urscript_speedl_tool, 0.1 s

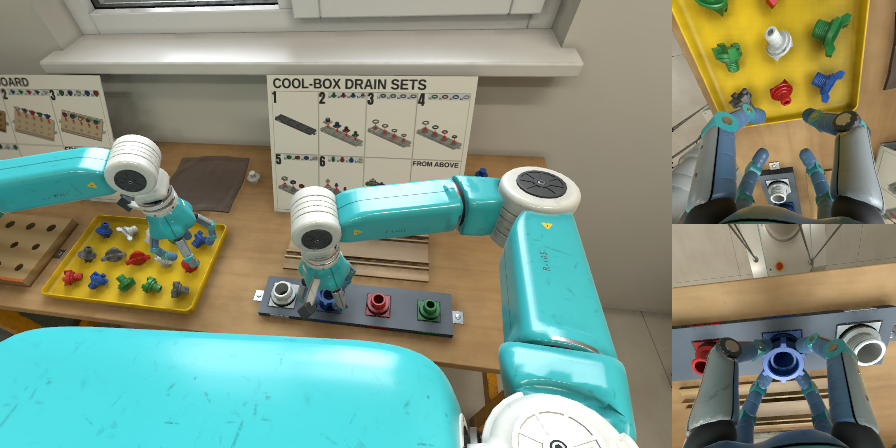R -58 583 307, -1 100 0, -51 0 86, 38, tips 0 -26 122, 26 0 122, 0 26 122, -25 0 122. L -327 544 395, 0 100 -1, -45 0 89, 56, tips 0 35 123, 35 0 123, 0 -35 123, -35 0 123. Base. Camera 630, -6 78 63, 100 8 0

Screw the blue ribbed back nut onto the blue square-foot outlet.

speedl(in_tool([0.000, 0.000, 0.000, 0.00, 0.08, 2.10]), a=5) # right
rq_move(207) # right
set_thumb([0.000, 0.000, 0.000]) # right
set_index([0.000, 0.000, 0.000]) # right
set_middle([0.000, 0.000, 0.000]) # right
set_ring([0.000, 0.000, 0.000]) # right
speedl(in_tool([0.000, 0.000, 0.000, 0.00, 0.00, 0.00]), a=5) # left
rq_move(141) # left
set_thumb([0.000, 0.000, 0.000]) # left
set_index([0.000, 0.000, 0.000]) # left
set_middle([0.000, 0.000, 0.000]) # left
set_ring([0.000, 0.000, 0.000]) # left
set_base([0.000, 0.000, 0.00])
